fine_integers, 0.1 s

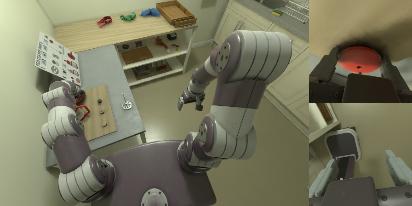R 309 -273 205, 0 0 -100, 0 -100 0, 94. L 636 421 27, 27 24 -93, -66 75 0, 83. Base. Camera 10 -14 800, 51 -12 -85, -22 -98 0
30947,-27324,20519,-31413,-3,31,9400,63555,42125,2741,-9934,26132,1808,8275,0,0,0

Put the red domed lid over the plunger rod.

30957,-27303,20521,-31409,-2,17,9400,63538,42094,2714,-9936,26117,1782,7073,4,7,-2
